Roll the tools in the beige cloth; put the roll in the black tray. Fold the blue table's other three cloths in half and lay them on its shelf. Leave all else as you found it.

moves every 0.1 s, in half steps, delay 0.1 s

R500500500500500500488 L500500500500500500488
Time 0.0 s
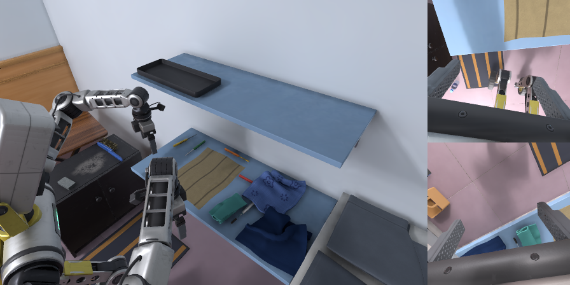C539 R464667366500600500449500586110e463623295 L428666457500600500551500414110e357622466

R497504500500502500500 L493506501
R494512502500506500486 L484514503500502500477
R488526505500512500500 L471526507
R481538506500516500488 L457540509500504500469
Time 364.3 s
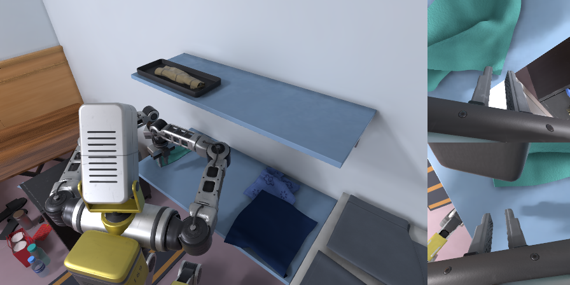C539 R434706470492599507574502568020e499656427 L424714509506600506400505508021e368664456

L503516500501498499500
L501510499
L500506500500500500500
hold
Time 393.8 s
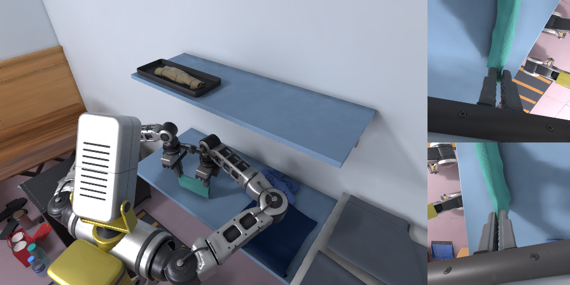C539 R487696424490599505547501588004e537656366 L460696439510599494453500412009e384654454

B479501442
B483501452
R499500501 B487500465
L499500501 B493500480
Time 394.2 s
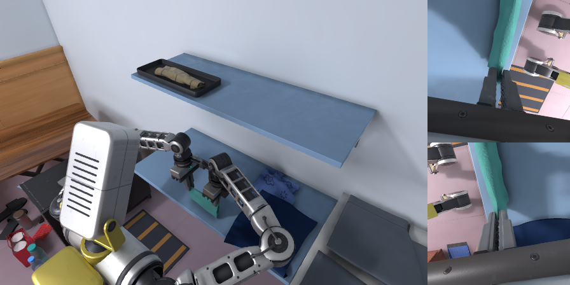C539 R495696402491599507562501578004e533656336 L471696422509599493437500422009e399654451

hold
R500500503 L498500504
hold
hold
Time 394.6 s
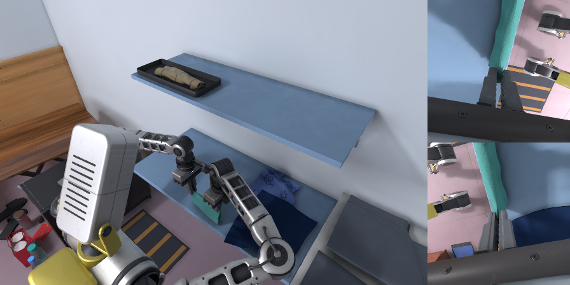C539 R496696399491599507565501576004e532655331 L472696419509599492435500424009e402654450

hold
R500500500
hold
R500498500 L500498500
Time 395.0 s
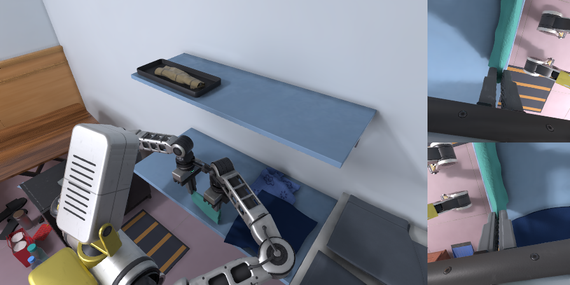C539 R496696399491599507565501576004e532655331 L472695419509599492435500424009e402654450

R500492500e500490500 L500490500e500490500
R500482500e500482500 L500482500e500480500
R500474500e500474500 L500474500e500474500
R500468500e500468500 L500468500e500468500
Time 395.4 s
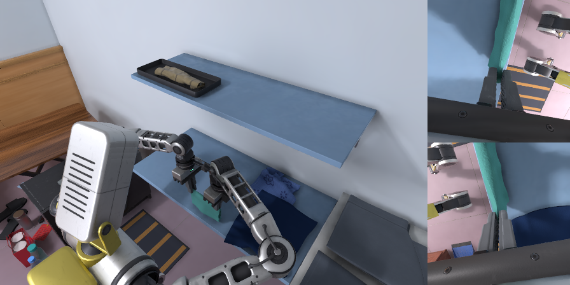C539 R496693399491599507565501576004e532653331 L472693419509599492435500424009e402652450

R500460500e500462500 L500460500e500462500
R500454500e500458500 L500454500e500458500
R500450500e499454501 L500450500e501454499
R500452500e500456500 L500452500e501456499
